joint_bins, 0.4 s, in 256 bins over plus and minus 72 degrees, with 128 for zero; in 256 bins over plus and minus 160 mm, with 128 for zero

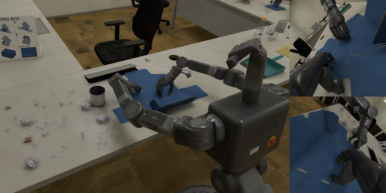R joints 82 18 -71 57 98 -68 -55, 614 -39 17, 0 0 -100, 9 100 0, 44, tips 15 16 124, 21 75 125, 4 75 125, -12 77 122, -28 79 109. L joints 78 19 -54 36 97 -69 -70, 682 144 3, 5 -14 -99, -30 94 -15, 32, tips 15 -14 108, 16 -78 108, 6 -44 74, -10 -40 66, -21 -39 60. Torso joints 179. Base. Camera -370 760 963, 66 -43 -61, -51 -86 6

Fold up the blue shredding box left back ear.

128 128 128 128 128 128 128 77 128 131 127 128 127 128 128 128 128 128 128 128 128 128 128 129 129 128 130 128 127 130 71 128 127 128 128 128 128 128 128 128 128 128 128 128 128 128 128 128 128 128
